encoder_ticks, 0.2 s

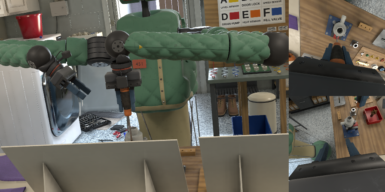R joints 118 72 -111 133 -53 51 139, 553 -191 244, 0 71 -71, 100 0 0, 55. L joints 93 29 -81 110 95 -99 -95, 682 -12 218, 0 0 -100, -7 100 0, 29. Torso joints 632. Camera 1869 259 584, -95 -17 -27, -14 98 -12
3392,2863,781,3558,1447,2626,3630,55,3102,2380,1128,3297,3133,927,972,29,632

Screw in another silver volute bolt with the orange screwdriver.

3393,2863,782,3557,1448,2627,3630,55,3098,2379,1133,3297,3127,921,650,0,630
